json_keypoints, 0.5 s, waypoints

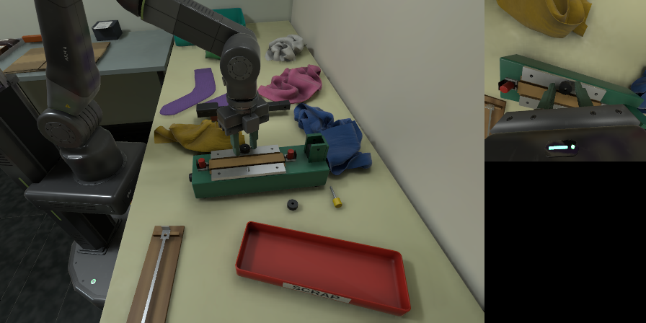R 538 -42 91, 0 0 -100, 83 56 0, 38. Base. Camera 597 -527 529, -10 70 -71, 99 10 -4
{"arm": {"points": [537.6, -41.6, 211.3, 513.7, -57.9, 91.3, 561.7, -25.4, 91.3]}, "base": [0.0, 0.0, 0.000]}

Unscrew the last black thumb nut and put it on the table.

{"arm": {"points": [537.3, -41.4, 211.2, 529.4, -47.4, 91.2, 545.8, -35.9, 91.2]}, "base": [-0.1, 0.5, 0.000]}
